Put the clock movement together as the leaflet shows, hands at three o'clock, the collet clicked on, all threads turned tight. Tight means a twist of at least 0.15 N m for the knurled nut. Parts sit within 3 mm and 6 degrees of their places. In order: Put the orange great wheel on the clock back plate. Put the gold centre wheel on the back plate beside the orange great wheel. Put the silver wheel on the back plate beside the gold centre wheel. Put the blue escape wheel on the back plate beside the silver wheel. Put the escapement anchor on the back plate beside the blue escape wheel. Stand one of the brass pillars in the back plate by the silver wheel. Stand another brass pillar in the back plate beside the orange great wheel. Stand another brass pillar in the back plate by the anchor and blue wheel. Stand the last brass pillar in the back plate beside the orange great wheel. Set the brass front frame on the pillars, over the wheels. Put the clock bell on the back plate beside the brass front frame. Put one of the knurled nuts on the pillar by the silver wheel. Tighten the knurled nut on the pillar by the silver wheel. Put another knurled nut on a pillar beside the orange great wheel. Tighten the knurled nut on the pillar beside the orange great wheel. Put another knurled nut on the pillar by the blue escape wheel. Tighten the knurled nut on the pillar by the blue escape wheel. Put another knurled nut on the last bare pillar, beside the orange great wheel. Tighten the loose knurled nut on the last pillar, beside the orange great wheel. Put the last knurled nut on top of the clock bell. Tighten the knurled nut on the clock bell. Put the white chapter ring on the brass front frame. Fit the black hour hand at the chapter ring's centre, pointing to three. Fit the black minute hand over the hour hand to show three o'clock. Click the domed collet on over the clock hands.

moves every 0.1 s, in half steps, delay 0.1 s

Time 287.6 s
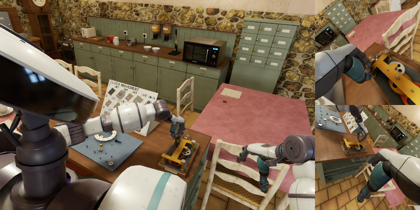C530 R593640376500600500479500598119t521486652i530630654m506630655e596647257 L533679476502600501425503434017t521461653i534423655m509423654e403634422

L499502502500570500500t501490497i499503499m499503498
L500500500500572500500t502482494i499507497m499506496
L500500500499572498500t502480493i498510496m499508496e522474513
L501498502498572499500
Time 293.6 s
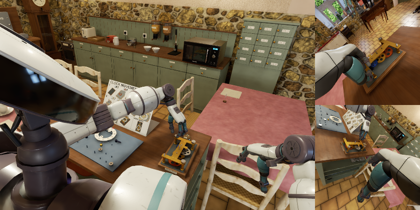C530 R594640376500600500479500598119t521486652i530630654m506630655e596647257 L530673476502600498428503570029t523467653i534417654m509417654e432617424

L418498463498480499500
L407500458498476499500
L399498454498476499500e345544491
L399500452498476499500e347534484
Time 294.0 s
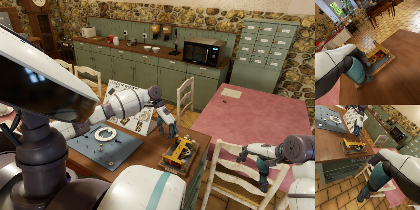C530 R593640376500600500479500598119t521486652i530630654m506630655e596647257 L511673467502600499418502557030t522467653i534416654m509416654e400628425

L399500452498474499500
L399502452498474499500
L397500454498476499500
L397500452496476501500
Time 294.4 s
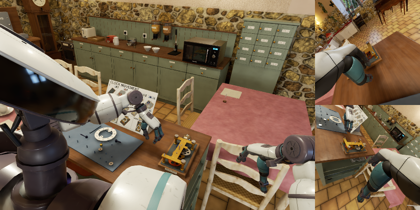C530 R593640376500600500479500598119t521486652i530630654m506630655e596647257 L490673457503600500409503541030t522467653i534416654m509416654e370633419

L399500452496474501500
L401502453498474501500
L401508453498476499500e380486442
L402520455498476499500
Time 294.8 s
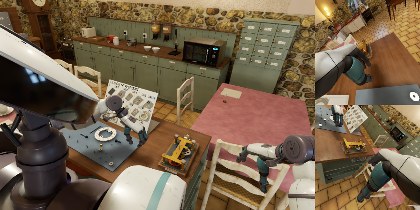C530 R593640376500600500479500598119t521486652i530630654m506630655e596647257 L469674447503600500403503523030t522467653i534416654m509416654e343633408

L404536457498476501500
L408552456498478501500
L413558460500480500500
L425562466500482500500
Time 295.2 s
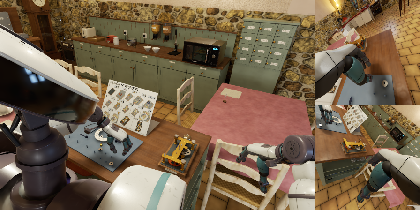C530 R593640376500600500479500598119t521486652i530630654m506630655e596647257 L449683438503600500400503506030t522467653i534416654m509416654e322629392

L442558474498486501500
L467544484498492501500
L488524495
L500510500500500500500
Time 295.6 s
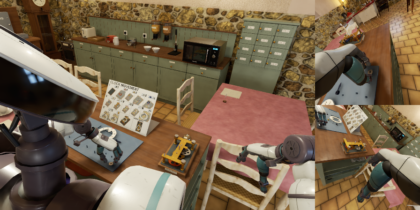C530 R593640376500600500479500598119t521486652i530630654m506630655e596647257 L440692434503600499400503499030t522467653i534416654m509416654e314628385

hold
hold
hold
hold
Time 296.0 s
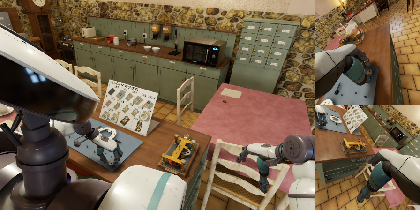C530 R593640376500600500479500598119t521486652i530630654m506630655e597647257 L441693434503600499400503499030t522467653i534416654m509416654e314628385

hold
L500508500
L499516498
L499522498
L500518500
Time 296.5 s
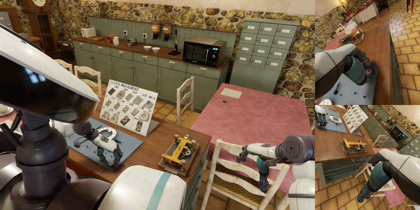C530 R593640376500600500479500598119t521486652i530630654m506630655e597647257 L441695434503600499400503499030t522467653i534416654m509416654e315629385

L500512500502500499500
hold
hold
Li500501500m500501500
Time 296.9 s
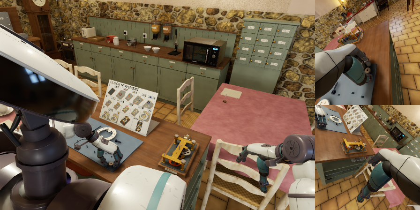C530 R593640376500600500479500598119t521486652i530630654m506630655e597647257 L441697434503600500400503499030t522467653i534416654m509416654e315630384

Lt499496500i500505500m500504500
hold
Li500505500m500504500
Lt500497500i500505500m500504500
Lt500497500i500505500m500504500
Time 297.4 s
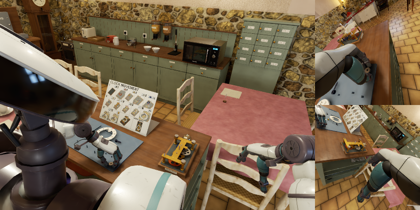C530 R593640376500600500479500598119t521486652i530630654m506630655e597647257 L440697434503600500400503499023t521464653i534422655m509421654e315629384

Lt500497500i500505500m500505500
Lt500496500i500505500m500505500
Lt500501500i500505500m500505500
Lt500496499i499501499m500501499
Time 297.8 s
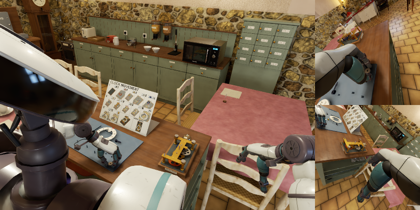C530 R593640376500600500479500598119t521486652i530630654m506630655e597647257 L441697434503600500400503499017t521463653i534427655m509426655e315629384

Lt501491497i499502498m500502498
Lt501487497i499503498m500503498
L500500500
L500494500i499505499
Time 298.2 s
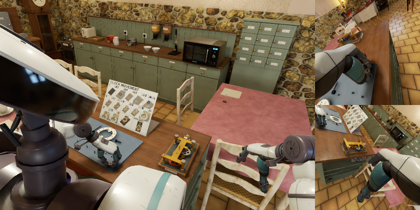C530 R593640376500600500479500598119t521486652i530630654m506630655e597647257 L440697434503600500400503499015t522461653i534427654m509425654e315630384

L502486501t500492498
L507466502499496498500t500494499i499504499
L516448500500492500500
L537434501500482500500e512488522
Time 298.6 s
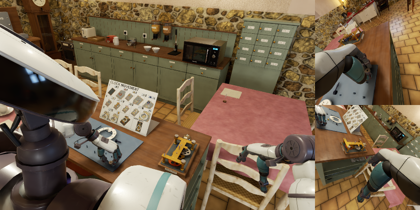C530 R593640376500600500479500598119t521486652i530630654m506630655e597647257 L441692434504600500400504497015t522462653i534427655m509425654e314628385

L559426503500472500500t500493498m500503499
L571424504500466500500
L577430503500464500500t500491497m499504498
L579448502500462500500t501490498i499505499m499505498
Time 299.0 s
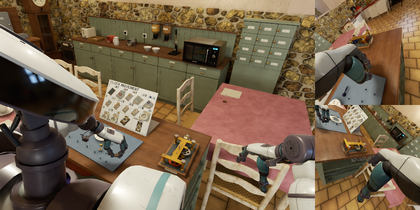C530 R593640376500600500479500598119t521486652i530630654m506630655e597647257 L454677435503600500403503477015t521462653i534427654m509425654e322630393

L580470504500462500500t501490497i499505498
L577488503500462500500t501489497i499506498m500506498
L577496503502464499500
L579500502502464499500
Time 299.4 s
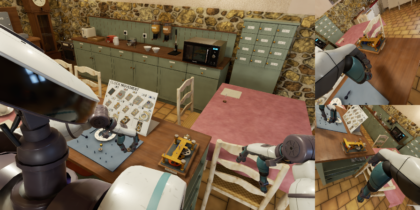C530 R593640376500600500479500598119t521486652i530630654m506630655e597647257 L470671436502600500413502450014t522461653i534428654m509425654e338640400

L579502502502462501500
L577502503502462501500
L579502502502464501500
L579502502502464501500e608534519
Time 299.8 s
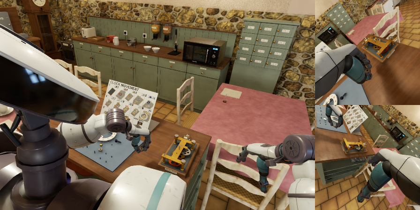C530 R593640376500600500479500598119t521486652i530630654m506630655e597647257 L487671437502600501430502429014t522461653i534428654m509425654e360650405

L579502500502462501500e610528517
L577502501502462499500e613526512
L575504501502464501500e611524506
L568508501502470501500e600518503
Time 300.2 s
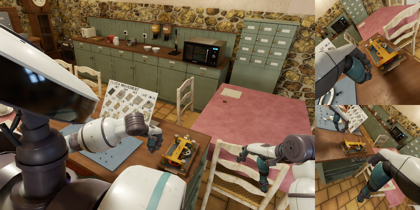C530 R593640376500600500479500598119t521486652i530630654m506630655e597647257 L504671437502600502453503412014t522461653i534428654m509425654e383655408

L556508502502474501500
L533516500501484502500
L512518499
L500514500t500492498i499504499m500505498
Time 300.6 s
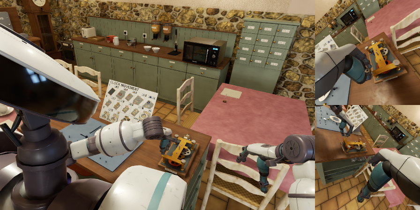C530 R594640376500600500479500598119t521486652i530630654m506630655e597647257 L514673437501600503467503406014t522461653i534428654m509425654e395657407

L498506501502500499500t499494499i499503499
hold
hold
Lt500492498m500504498
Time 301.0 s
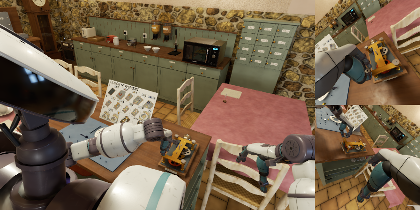C530 R593640376500600500479500598119t521486652i530630654m506630655e597647257 L513674437501600504467504406015t521462653i534428654m509426654e395658407

hold
hold
L502502501498500501500
L505504503497500503500
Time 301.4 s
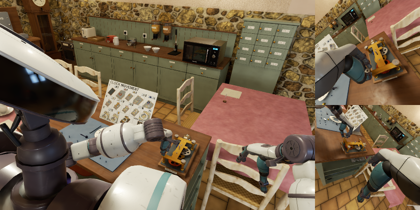C530 R593640376500600500479500598119t521486652i530630654m506630655e597647257 L513674437501600504467504406015t521462653i533428654m509426654e395658407

L505506503
L502508501
L500510500
L499510498
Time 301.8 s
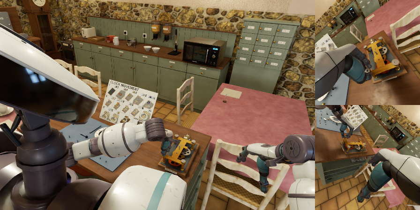C530 R593640376500600500479500598119t521486652i530630654m506630655e597647257 L514675438499600502467502406015t521462653i533428654m509426654e396658407

L500510500
L500510500
L500510500
L500510500
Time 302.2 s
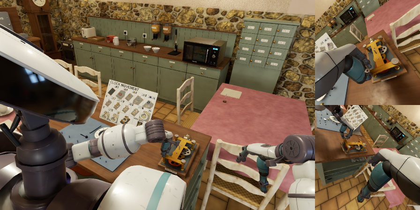C530 R593640376500600500479500598119t521486652i530630654m506630655e597647257 L514678438499600502467502406015t521462653i533428654m509426654e395659406

L500506500
hold
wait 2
Li500502500
Lt501491497i500503499m499505498
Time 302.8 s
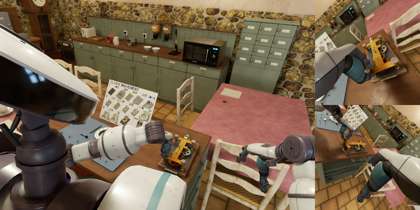C530 R593640376500600500479500598119t521486652i530630654m506630655e597647257 L514679438499600502467502406015t521462653i534428655m509426654e395659405

Lt501490497
Lt501489497i499504499m499506498
Lt501492498i499503499m500505498
Lt500497500i500501500m500502500
Lt500501500i500499500m500499500
Lm500499500
Lt500501500i500499500m500499500
Lt500501500i500498500m500499500
Lt500503500i500496500m500497500
Lt500507500i500491500m500491500
Lt500507500i500490500
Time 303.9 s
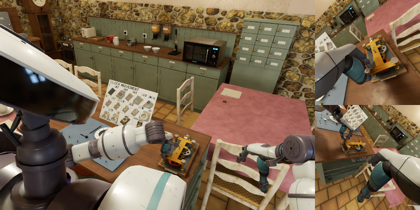C530 R593640376500600500479500598119t521486652i530630654m506630655e597647257 L514679438499600502467502406021t521465653i534424654m508422654e395659405

Lt500504500i500492500
Lt501500500
hold
L501500502
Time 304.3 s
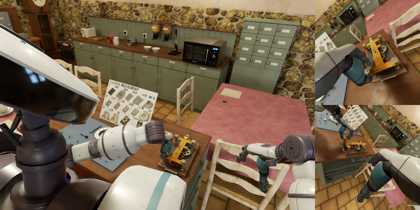C530 R593640376500600500479500598119t521486652i530630654m506630655e597647257 L514679438499600502467502406034t521470653i534415654m508415654e395659405

L501496510501500498500
L497494519503500497500
L488496526
L481498530t499499500m501500500e477490508
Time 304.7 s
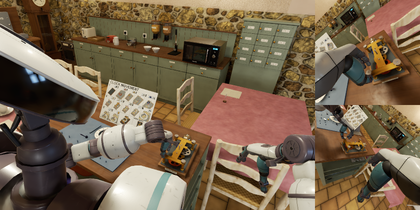C530 R593640376500600500479500598119t521486652i530630654m506630655e597647257 L513678441500600504467503406037t522473654i534415654m508415654e394659406

L489500538499500498500t499496500e486488510
L506500540t499494499e503488510
L526500530t501493499
L539500517t503493499
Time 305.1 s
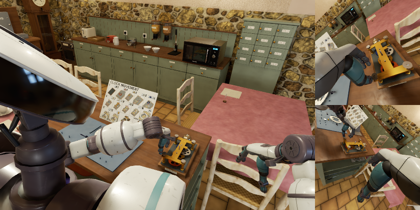C530 R593640376500600500479500598119t521486652i530630654m506630655e597647257 L513678448501600503467503406036t518471653i534415654m509415654e394656408

L541500491t504494499
L534500471t505498500
L512500460t504502501
L491502459t503505502
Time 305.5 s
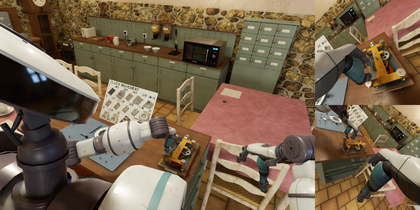C530 R594641376500600500479500598119t521486652i530630654m506630655e597647257 L520678444501600503467503406024t523460651i534415654m509415654e400657407

L474502470t501509502
L463502485t497511502
L461502508t494511501e464496503
L465504526t491507501e467490507
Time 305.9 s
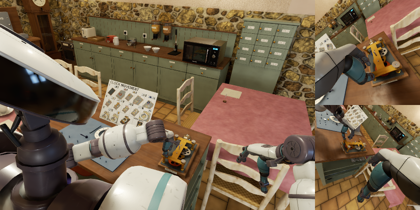C530 R593640376500600500479500598119t521486652i530630654m506630655e597647257 L515678440502600504467504406034t528469654i534415654m509415654e396659406

L485502539t492501500e486488508
L506500540t494497499e506488509
L526500528t498496499
L538500513t501494499
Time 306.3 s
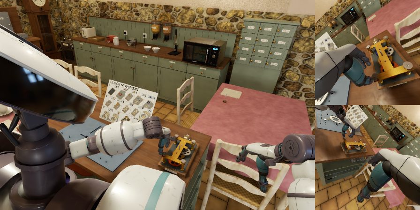C530 R593640376500600500479500598119t521486652i530630654m506630655e597647257 L514678448501600503467503406038t516474653i534415654m509415654e394656408

L539498492t503495500
L532500471t508496500
L514500457t509501501
L494502454t508506502
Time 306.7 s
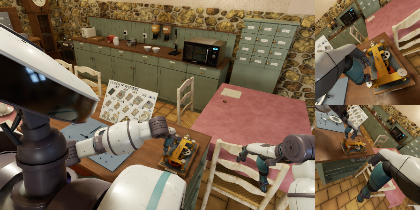C530 R593640376500600500479500598119t521486652i530630654m506630655e597647257 L520678446501600503467503406026t518461651i534415654m509415654e399656408

L475504467t505511503
L462506481t502517504e464504497
L458506507t497515503
L465506526t493511501
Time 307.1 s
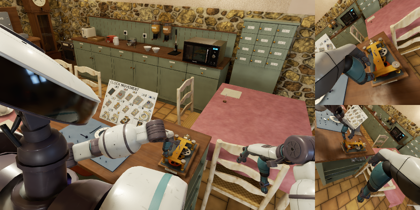C530 R594640376500600500479500598119t521486652i530630654m506630655e597647257 L515678440502600504467504406034t529469654i534415654m509415654e396658406

L485502537t493504500
L506500540t494498499
L526500528t497495499
L538500513t500491499
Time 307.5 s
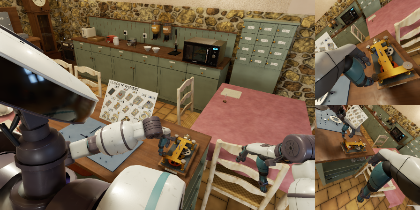C530 R593640376500600500479500598119t521486652i530630654m506630655e597647257 L514678448501600503467503406044t516479654i534415654m509415654e394657408

L539500492t504490499
L534502471t509492500
L518502456t513496501e513508495
L502500452t514504502
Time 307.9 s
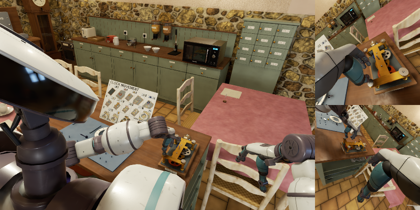C530 R593640377500600500479500598119t521486652i530630654m506630655e597647257 L519678445501600503466504406023t518458650i534415654m509415654e399657408

L478502464t510511503
L464506474t505515504
L466504480t500515503
L478504481t494505501i500501500m500502500
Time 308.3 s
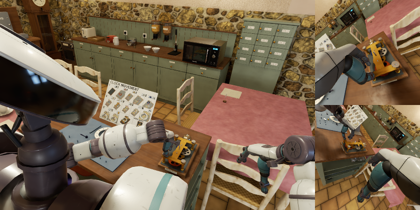C530 R593640376500600500479500598119t521486652i530630654m506630655e597647257 L514678439501600504467504406034t528470654i534415654m509415654e394659406

L492506486498500501500t494498500i499500500m499500500
L500508494t495490498i499503499m499503499
Lt497497499i500501500m500501500
L502502499t499498499i500499500
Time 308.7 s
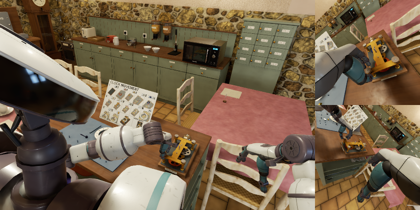C530 R593640376500600500479500598119t521486652i530630654m506630655e597647257 L513679437501600503467503406027t522465653i533417654m509417654e393660405

Lt500493499i500503500m500503499
Lt501483496i499507498m499507497
Lt501479494i499510497m499510496
L500500500t499506501i501499501m500498501
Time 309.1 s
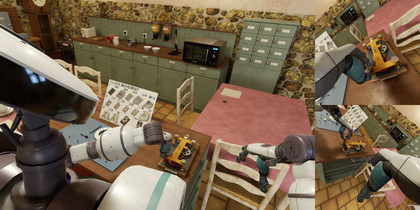C530 R593640376500600500479500598119t521486652i530630654m506630655e597647257 L513679437501600503467503406018t522459652i533421653m508422652e393660405

Lt499507502m501495503
Lt499509502m501495503
Lt500504501
Lt500501500m500501500
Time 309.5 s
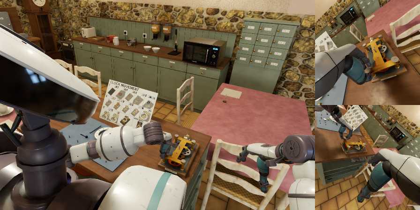C530 R593640376500600500479500598119t521486652i530630654m506630655e597647257 L513679438501600503467503406028t521466653i534419655m509418655e393660405

Lt500502500i500497500m500498500
Lt500503500i500496500m500497500
hold
hold
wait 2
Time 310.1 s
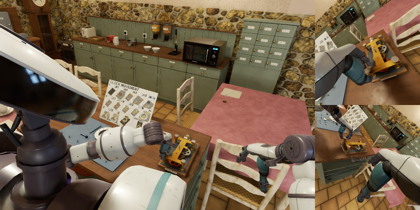C530 R593640376500600500479500598119t521486652i530630654m506630655e597647257 L513679437501600503467503406034t521469653i534415655m509415655e393660405

L502498506
L506494515502500501500
L500492525
L487496530
L484500535e482488509
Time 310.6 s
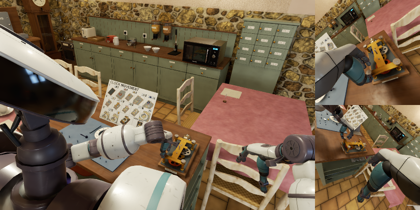C530 R593640376500600500479500598119t521486652i530630654m506630655e597647257 L514678441500600504467504406037t521473654i534415655m509415655e393658406

L495502538t500495499e494486510
L513502536t501493499
L534502526t503492499
L547500506
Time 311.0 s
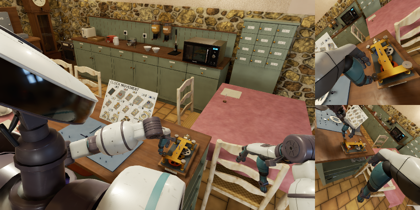C530 R593640376500600500479500598119t521486652i530630654m506630655e597647257 L513678448500600504467504406036t518471653i534415655m509415655e395656408

L553500482t506496500
L536500462t504500500
L503500450t500502500e504510491
L473500451t499503500e475510490
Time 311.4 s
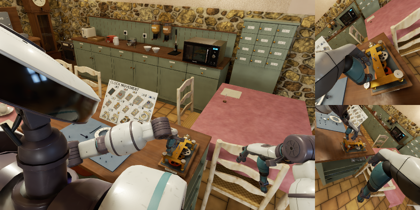C530 R594641376500600500479500598119t521486652i530630654m506630655e597647257 L522678444500600504467504406031t523466653i534415655m509415655e401657407

L449500470e454510491
L453500487e457506495
L476500494498500501500
L495502497t499498501i500504500m500504500
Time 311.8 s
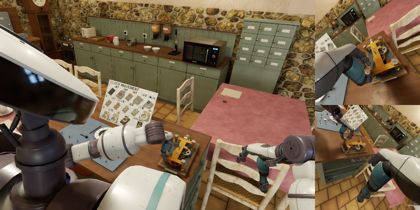C530 R593640376500600500479500598119t521486652i530630654m506630655e596647257 L513678438501600504467504406033t522469653i534415655m509415655e393659406

L502506499t499499500i499502500m500502499
L500508500498500501500t500491498i499505499m500506498
Lt500498500i500502500m500501500
Lt500495499i500503499m500503499
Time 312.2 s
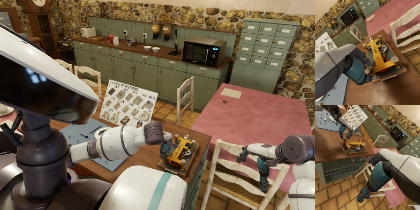C530 R593640376500600500479500598119t521486652i530630654m506630655e597647257 L513679437501600503467503406025t522464652i533418654m509419654e393659405

L500500500t501490498i500505499m499505499
Lt500502500i500499500m500499500
Lt500504501i500498501
Lt499507502i500497501
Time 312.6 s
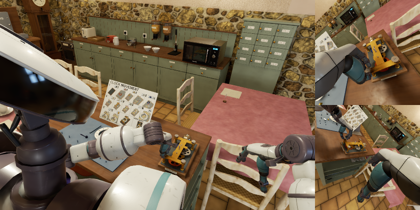C530 R593640376500600500479500598119t521486652i530630654m506630655e597647257 L513679437501600503467503406020t522461652i533420654m509421654e393659405

Lt500503501
hold
Lt500499500
L502500499
Lt500496500i500503500m500503500
